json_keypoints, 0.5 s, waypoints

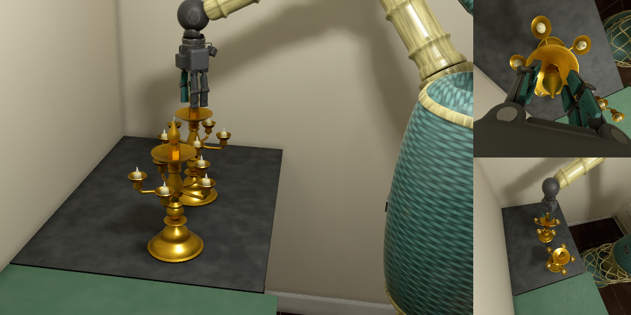R 790 -185 313, -1 0 -100, -84 54 1, 47. Camera 98 1031 772, 38 -83 -42, -90 -43 3
{"arm": {"points": [791.3, -185.0, 432.5, 818.3, -203.0, 312.2, 762.1, -166.6, 312.8]}}

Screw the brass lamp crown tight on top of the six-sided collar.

{"arm": {"points": [777.2, -189.3, 500.7, 804.3, -207.3, 380.4, 748.1, -170.8, 381.0]}}
